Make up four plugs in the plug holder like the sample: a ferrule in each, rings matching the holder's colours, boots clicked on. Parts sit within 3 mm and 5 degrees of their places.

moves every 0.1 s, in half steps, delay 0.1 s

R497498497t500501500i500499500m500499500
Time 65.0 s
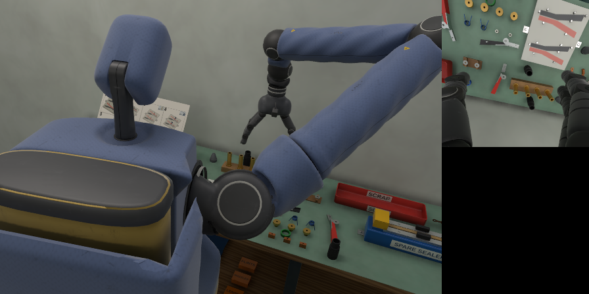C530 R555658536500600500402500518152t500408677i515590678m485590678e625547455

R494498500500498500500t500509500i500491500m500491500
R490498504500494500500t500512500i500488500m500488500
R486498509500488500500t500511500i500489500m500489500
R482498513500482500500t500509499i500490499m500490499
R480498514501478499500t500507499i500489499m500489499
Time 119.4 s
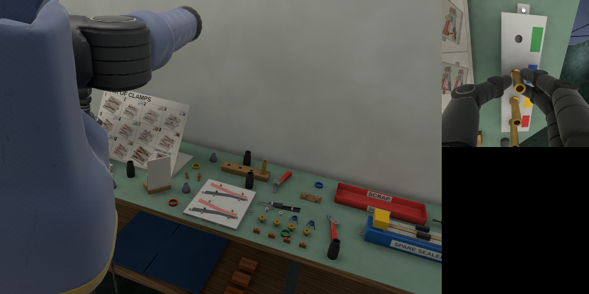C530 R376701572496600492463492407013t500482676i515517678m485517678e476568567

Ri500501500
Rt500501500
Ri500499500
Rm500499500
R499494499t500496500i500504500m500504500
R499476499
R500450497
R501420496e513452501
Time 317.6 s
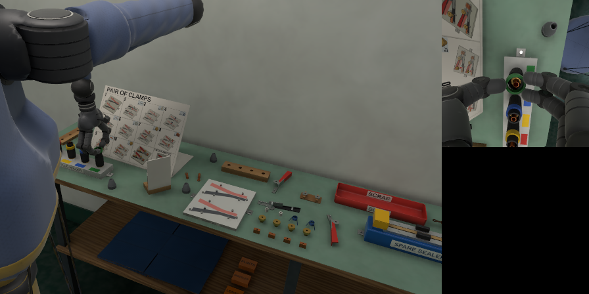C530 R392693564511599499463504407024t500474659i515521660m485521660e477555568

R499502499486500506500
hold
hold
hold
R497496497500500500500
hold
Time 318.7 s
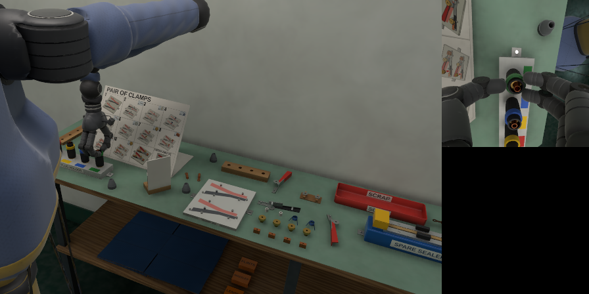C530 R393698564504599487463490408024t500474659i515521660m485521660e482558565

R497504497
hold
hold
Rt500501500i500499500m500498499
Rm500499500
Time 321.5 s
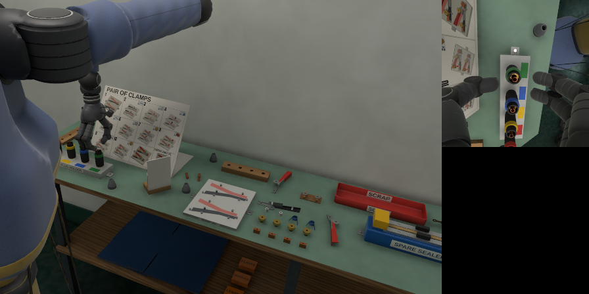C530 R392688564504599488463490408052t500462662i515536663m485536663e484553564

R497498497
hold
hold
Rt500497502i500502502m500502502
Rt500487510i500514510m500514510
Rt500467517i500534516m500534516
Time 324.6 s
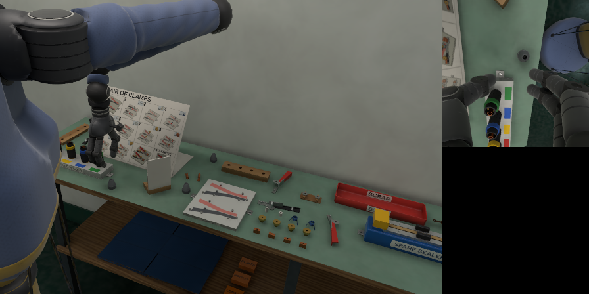C530 R406691545501600497463498407053t500457677i515532678m485532678e500556555

R515508476503500500500t500501500i500498500
R513508479t500503499i500496499m500496499
R511510480501500501500i500499500m500499500
R507510484t500506499i500498500m500498500
R506510486t500506499i500498499m500498499
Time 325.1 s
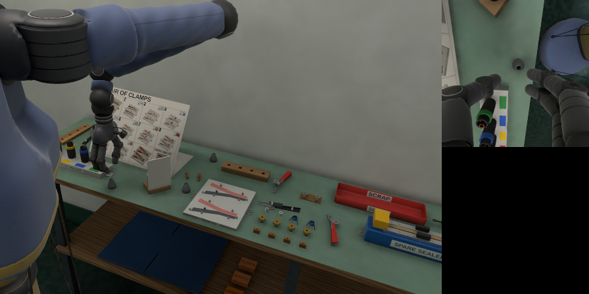C530 R410694540500600499463499407042t500464676i515529678m485529678e504559552

R504510490501500499500t500502500i500501500m500501500
R501510493i500501500m500501500
R500512494t500500501i500502501m500502501
R500512497
R500510497
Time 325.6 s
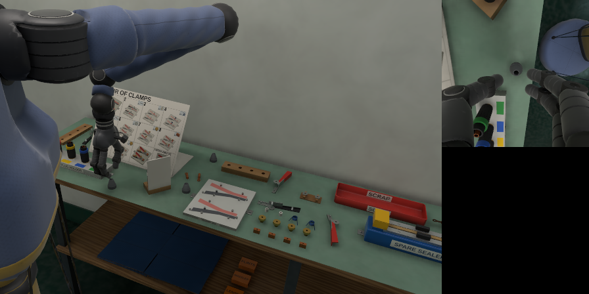C530 R411698538500600500463500407039t500468676i515529678m485529678e505562551

R500506497
R497502497
hold
R499498499
hold
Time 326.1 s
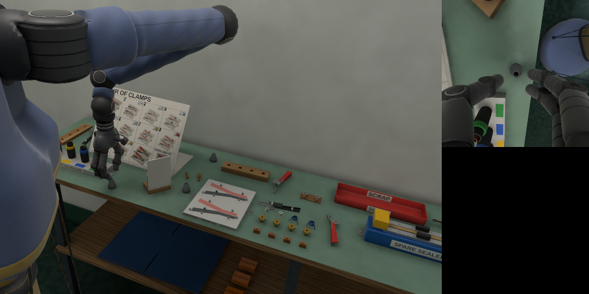C530 R411699538500600500463500407039t500468677i515530678m485530678e505563551

hold
R499514496e506508497
R500534497e504518499
R499546499501500501500e500532494
R499548499e500534494
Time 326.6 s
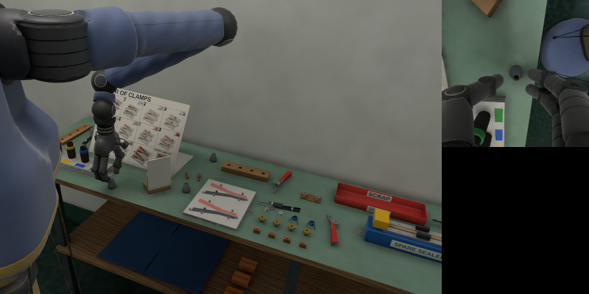C530 R411704538500600500463500407039t500468677i515530678m485530678e504565551

R500540497
R500528497
R500512497
R497502497
hold
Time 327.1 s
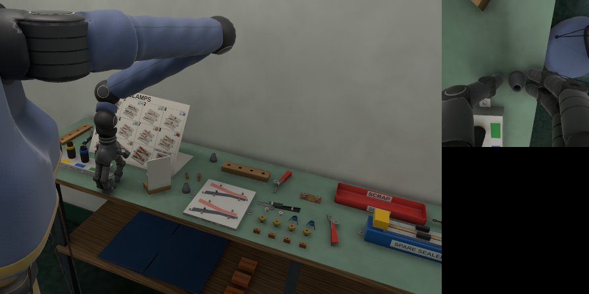C530 R411713538500600500463500407039t500468677i515530678m485530678e504571551

R499498499i500501500
hold
Rm500501500
Rt500505500i500495500m500495500
hold
Rt500505500i500495500m500495500
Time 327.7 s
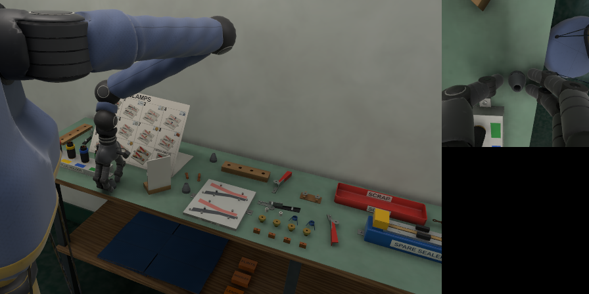C530 R411713538500600500463500407038t500469677i515530678m485529678e504571551

Rt500505500i500495500m500495500
Rt500505500i500495500m500495500
Rt500505500i500495500m500495500
Rt500501500i500495500m500499500
Rt500502499i500499499m500498499
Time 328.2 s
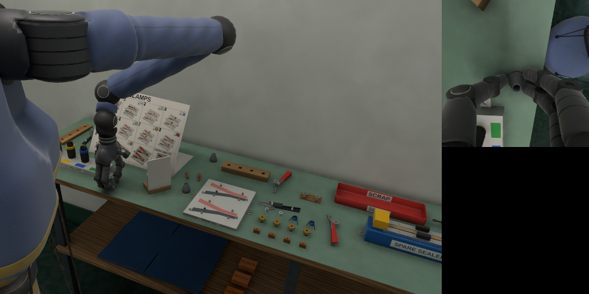C530 R411713538500600500463500407024t500476677i515522678m485523678e504571551

Rt500506498i500497499m500495499
Rt500510497i500494498m500493498
R497492497t500511496i500493497m500492497
R497480497i500492497m500492497
R499470499
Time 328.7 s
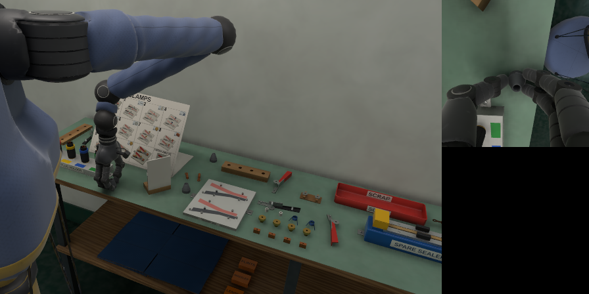C530 R411712538500600500463500407022t500477677i515521678m485522678e504571551

R499468499i500493498
R497474497t500510497
hold
hold
hold
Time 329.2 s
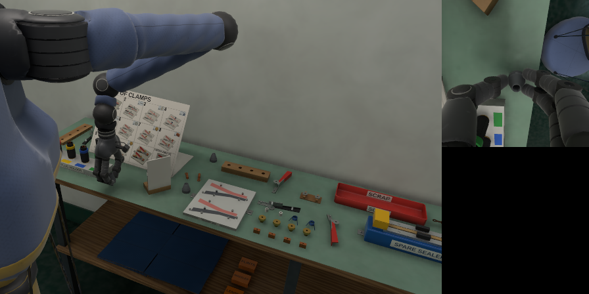C530 R411706538500600500463500407021t500477676i515521678m485521678e505568551

hold
R499476499
R494450500e504464499
R484424507
R472408514
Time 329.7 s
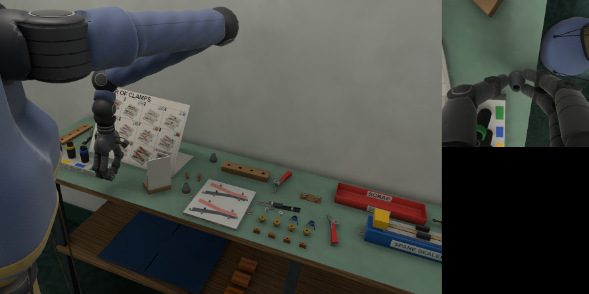C530 R410700539499600500463500407021t500477676i515521678m485521678e505564551

R456408524501500499500
R441420534503500497500e449442534
R423436547506500497500
R407452557507500496500
R397472562510500496500
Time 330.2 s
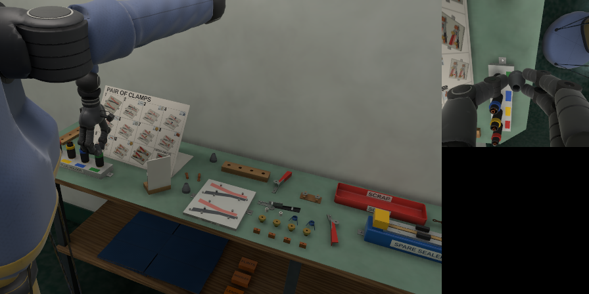C530 R396679548501600503463503407021t500477676i515521678m485521678e494549559

R390484566511500497500e387484552
R389496567511500497500e380490548
R390502569513500496500
R390506569513500496500
R394510564511500497500
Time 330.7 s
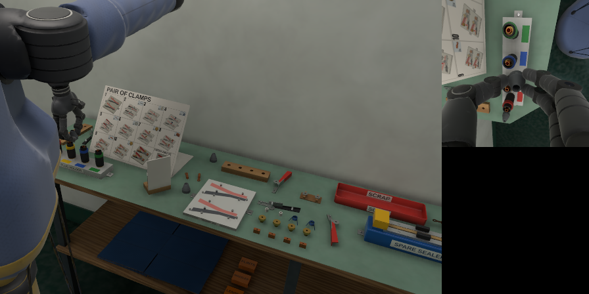C530 R367678567505599513463513408021t500477676i515521678m485521678e461545573

R404508557510500499500e408510519
R418510552508500500500e422510513
R437516539e443518509
R458522526506500500500e460524506
R480528511e477524503
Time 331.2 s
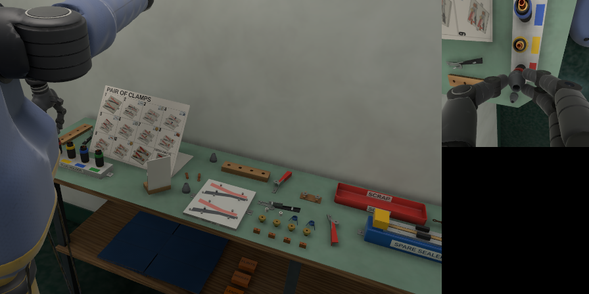C530 R344682581507598518464519409021t500477676i515521678m485521678e435548578

R494528503
R499518499
hold
hold
hold
R500502494
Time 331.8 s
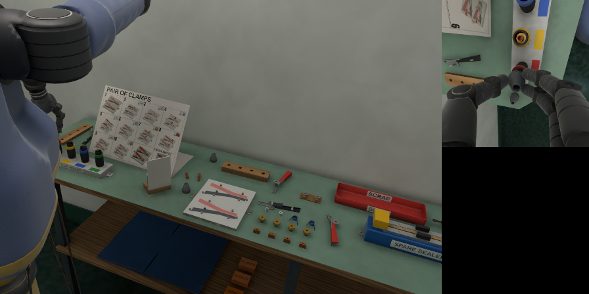C530 R343687583506598520464521409021t500477676i515521678m485521678e431552579

R500504494
R500506494
R499504496
R497504497
R499502499
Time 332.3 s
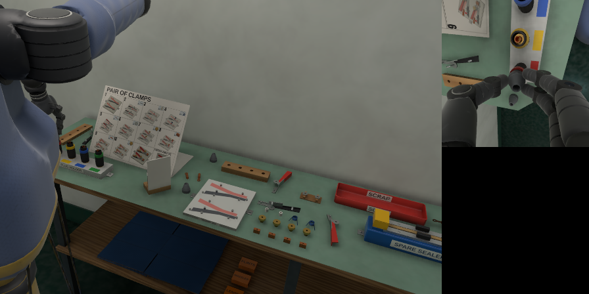C530 R343688582506598520464520409021t500477676i515521678m485521678e431553579

R500500500
R500500503
R500500503
R500502500496498501500
R500502500486498506500
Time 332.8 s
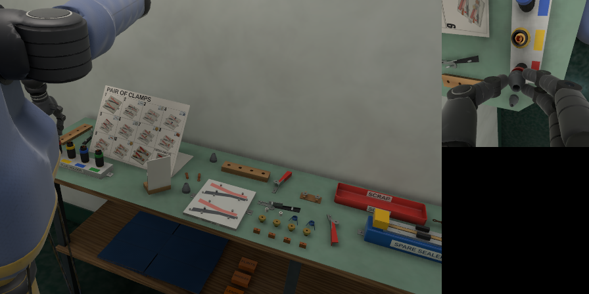C530 R343689583506598520464520409021t500477676i515521678m485521678e432554579

R500502503480500509500
R499498501487500507500
R499498499494500503500
hold
R497498497
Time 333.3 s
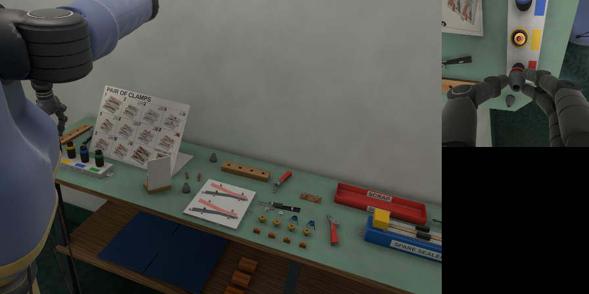C530 R343690583502600509464509407021t500477676i515521678m485521678e438556578

hold
hold
R500498497
R501500496
hold
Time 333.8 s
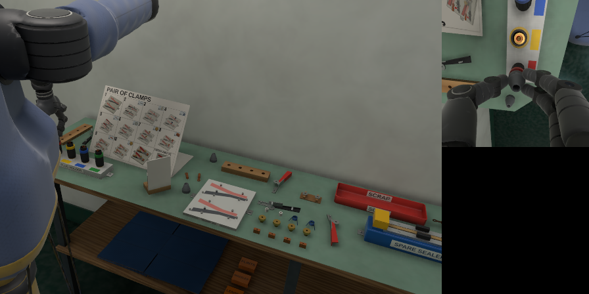C530 R343690583502600509463509407021t500477676i515521678m485521678e438556578

hold
hold
R499500501494500503500t500519492i500486495m500485495
R500506503490500504500t500531485i500477491m500476491
R500510500492500503500t500536480i500472488m500471487
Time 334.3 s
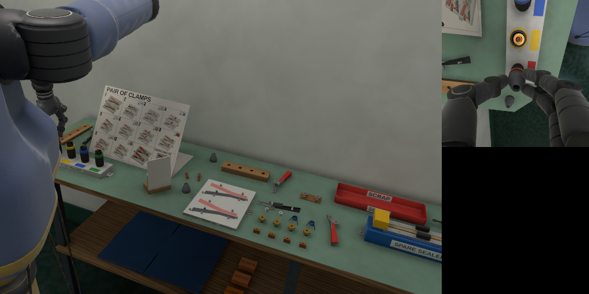C530 R344691583500600506463506407020t500478676i515520677m485521678e441557578

R499512499
R500518497i500472488
R499522496t500534482
R499528496
R501532496
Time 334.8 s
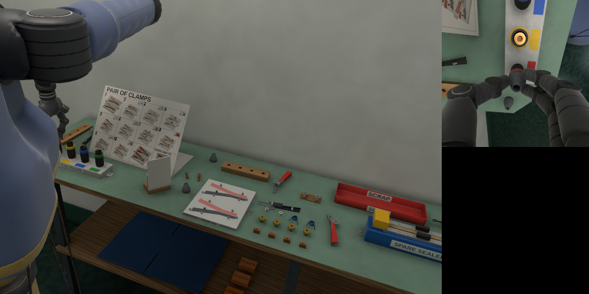C530 R343692584499600504463503407018t500480675i515520677m485520677e441559578

R501534496
R501536496
R500536494
R500532494
R503512494e500500500
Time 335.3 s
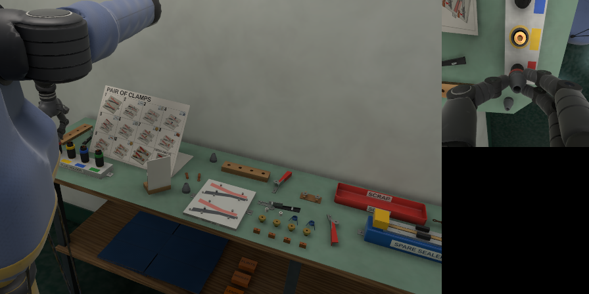C530 R343694584499600503463503407018t500479675i515521677m485519676e440560578

R503496494e503492503
R501484493
R500476494
R500474497
R499482499t500533483i500469486
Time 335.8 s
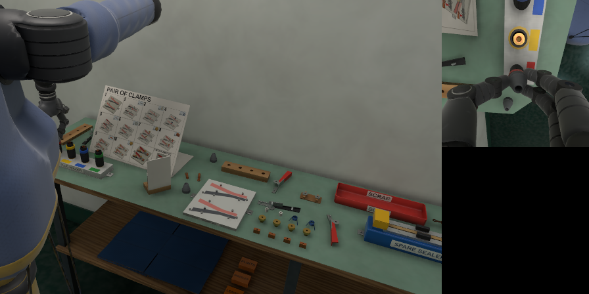C530 R344692583499600503464503407018t500480675i515523678m485519676e441558578

hold
R497494497
hold
hold
hold
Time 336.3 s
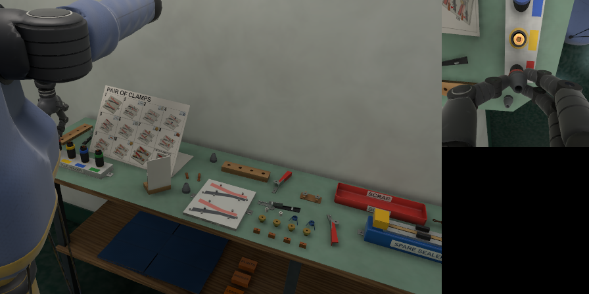C530 R344690583500600503463503407018t500480675i515522678m485519676e441556578

hold
hold
R496496499
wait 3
R500504497
R500510497
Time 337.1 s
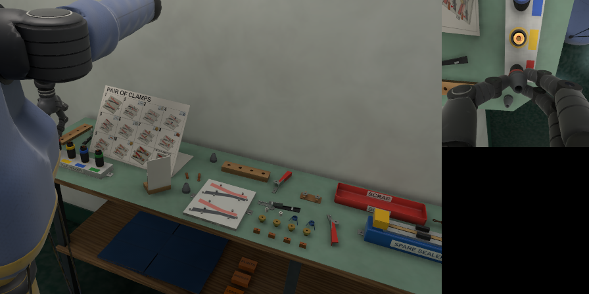C530 R343690583500600503463503407018t500480675i515522678m485519676e441556578

R499508499
R499502499
R499500499
hold
hold
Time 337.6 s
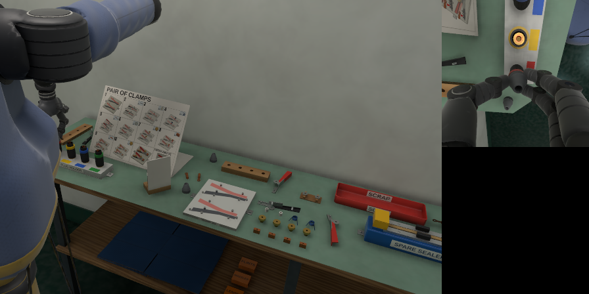C530 R343692583500600503463503407018t500480675i515522678m485519676e441558578

hold
Rt500517493i500483494m500486495
Rt500501500i500499500m500499500
Rt500499500i500501500m500501500
Rt500498500i500503500m500503500
Rt500498499i500503499m500503499
Rt500498499
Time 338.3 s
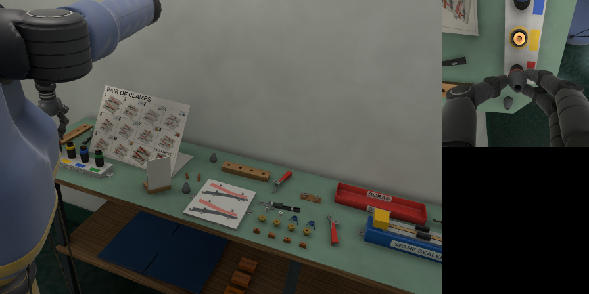C530 R343692583500600503463503407023t500477676i515525679m485521677e441558578

Rm500502500
Ri500501500
hold
hold
R499478496t500497500i500504500m500503500
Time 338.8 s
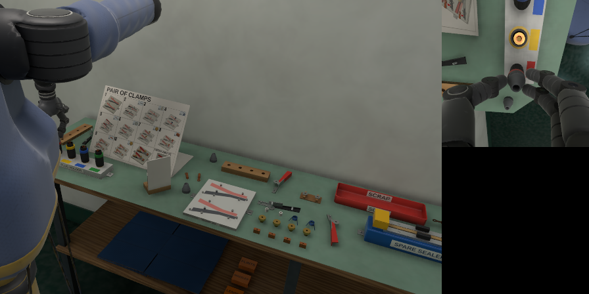C530 R343692583500600503463503407028t500475675i515527678m485523677e441558578

R497456497t500495501m500505501
R497446500i500503500m500505501
R494452500t500496501m500504501
R483470506t500498501e487480502
R466490517
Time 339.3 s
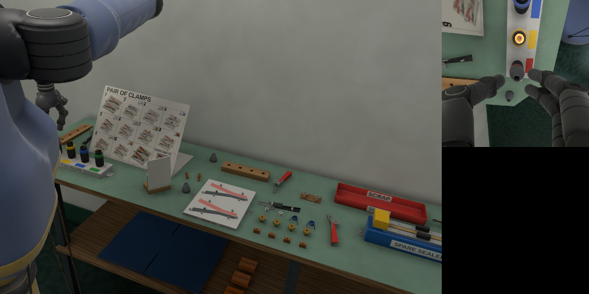C530 R343683584499600503463503407036t500470676i515530678m485528678e442552577

R445514530499500499500t500499501
R428530542496500499500
R420540547
R420546547499500501500
R437546536
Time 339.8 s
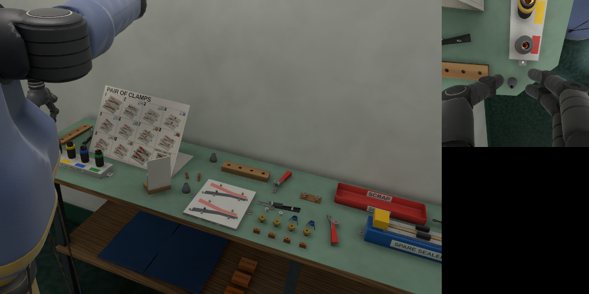C530 R328687593500600501463501407039t500468677i515530678m485529678e426556579

R455542526500500500500e441532498
R476536513
R489530506
R499518499
hold
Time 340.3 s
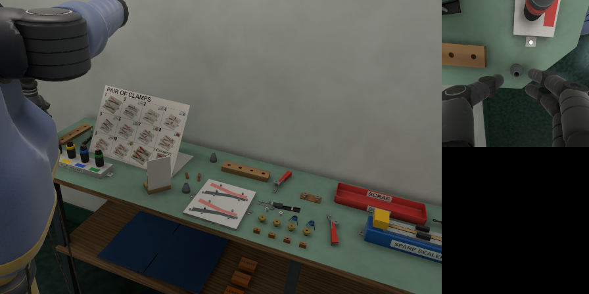C530 R318699599500600499463499407039t500468677i515530678m485529678e412564579

hold
hold
R499516499
R499536499
R497548497
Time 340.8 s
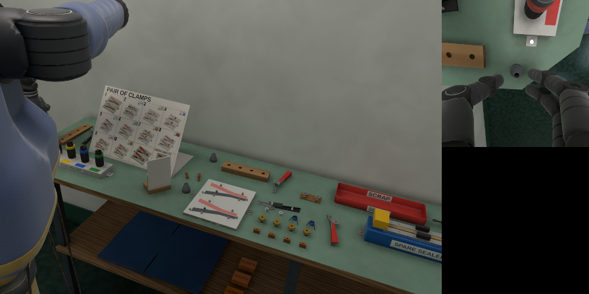C530 R318701599500600500463500407039t500468677i515530678m485529678e412566579

R496546499
R497542497
R500528497
R500514497
hold
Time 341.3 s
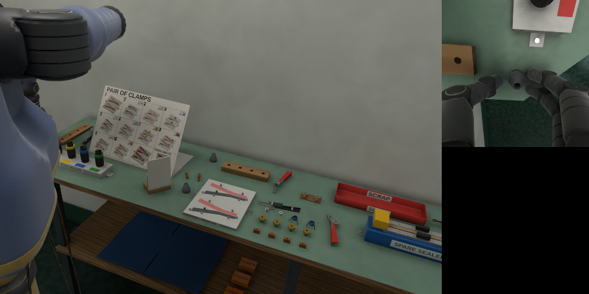C530 R317713599500600499463500407039t500468677i515530678m485529678e410574578

hold
Rt500504500i500496500m500497500
Rt500505500i500495500m500496500
Rt500505500
Rt500505500i500495500m500496500
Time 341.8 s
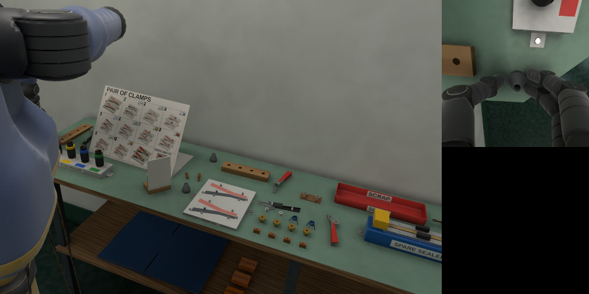C530 R317713599500600500463500407033t500471677i515527678m485527678e410574578

Rt500505500i500495500m500496500
Rt500505500m500496500
Rt500506500i500495500m500496500
Rt500501499i500501500m500496500
Rt500502499i500499500m500501500
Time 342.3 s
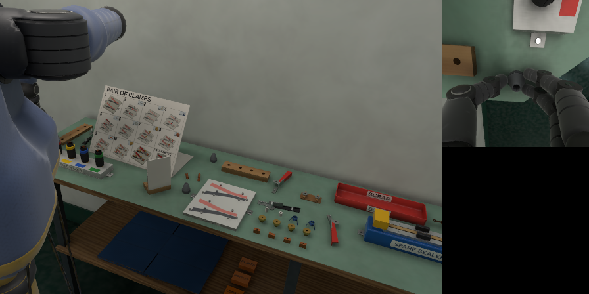C530 R317713599500600500463500407024t500476677i515522678m485522678e410574578

Rt500505498i500497499m500498499
Rt500509497i500494498m500496498
Rt500512497i500492498m500493498
R499496499t500510497
R499486499i500492498m500493498
R499476499
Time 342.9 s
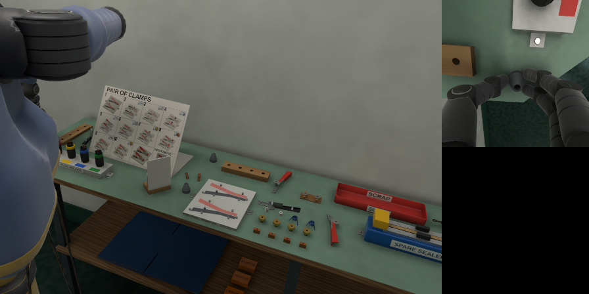C530 R317713599500600500463500407022t500478676i515522678m485522678e410574578

R500468497e503482503
R500470497e504480501
R499478499e496488501
hold
hold
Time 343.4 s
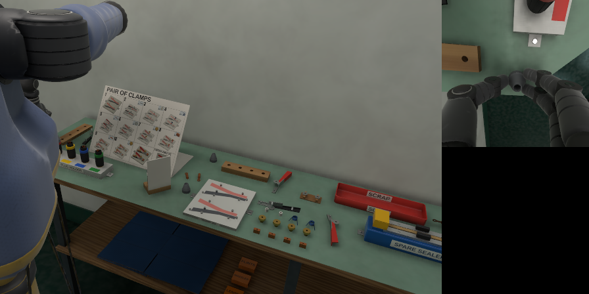C530 R317707599500600500463500407022t500478676i515522678m485522678e411569578

hold
R500478497
R501452496
R507422493
R511404489
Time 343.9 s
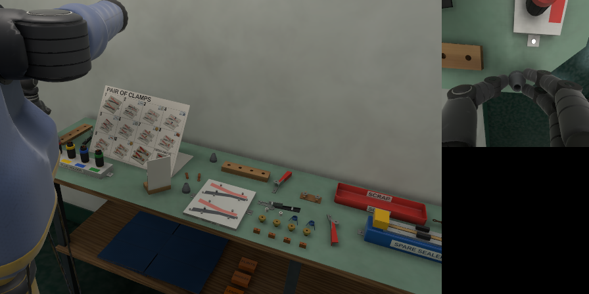C530 R318702599500600500463500407022t500478676i515522678m485522678e412567578

R525398483503500500500
R537404474504500499500e547432501
R552416467504500496500
R562434460506500494500
R579458451508502494500
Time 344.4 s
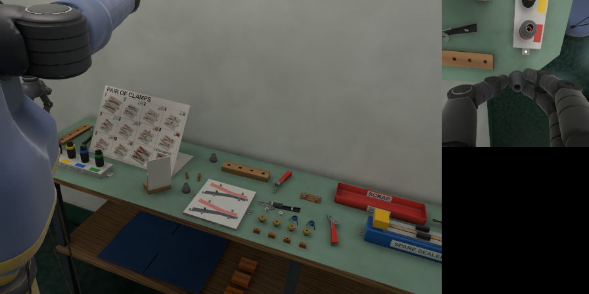C530 R326677594500600504464503407022t500478676i515522678m485522678e425549579

R590472448511502494500
R594490444510500493500e569480490
R592504444508500494500
R575520453507500496500
R553534466504500496500
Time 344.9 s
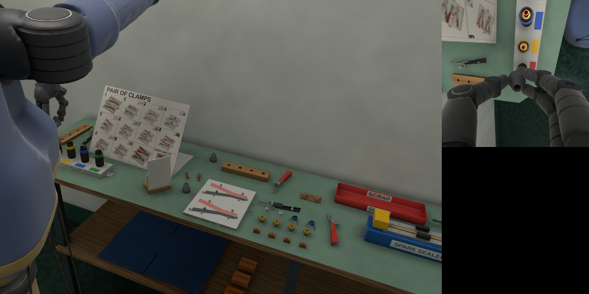C530 R350672581504599513463514408022t500478676i515522678m485522678e444543576

R534550477
R520554486500500497500
R508546491e501530501
R501534496
R499516499
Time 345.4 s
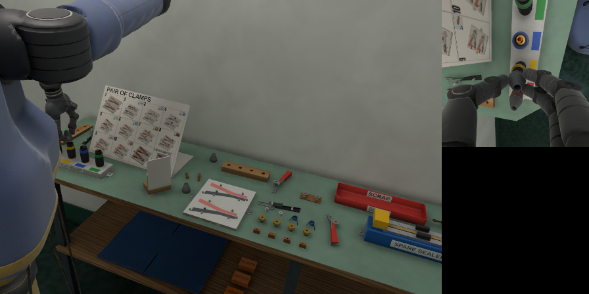C530 R359684576506599515464517408022t500478676i515522678m485522678e448550576

hold
hold
R500502497
R499508499501500499500
R499508499
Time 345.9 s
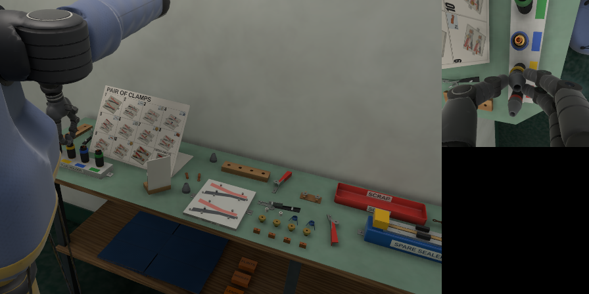C530 R360688576507599515464517408022t500478676i515522678m485522678e448552576

hold
R499500499
R499500501
R501502501499500501500
R500502500494500503500
